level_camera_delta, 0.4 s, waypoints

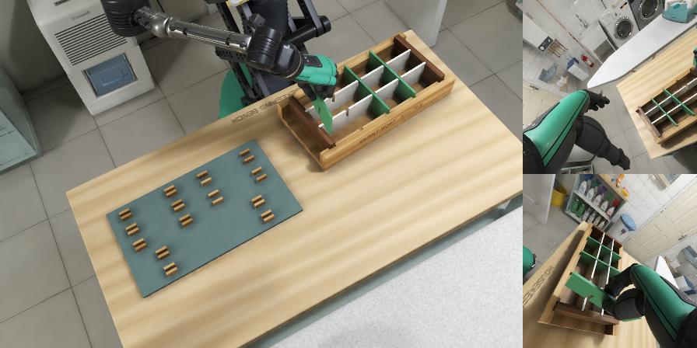R 38 896 716, 2 100 -3, 94 -1 35, 0, tips 15 39 124, 23 54 126, 6 54 126, -10 43 56, -22 42 51. L 273 653 954, 0 100 0, -50 0 87, 96, tips 15 12 123, 21 -106 124, 4 -106 125, -13 -107 122, -28 -104 102. Camera 1038, -8 86 50, 100 9 0

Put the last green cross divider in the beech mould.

R556509527499476500499t502512496i499494498m500495498r500499500l501500500 L500499500500500500500
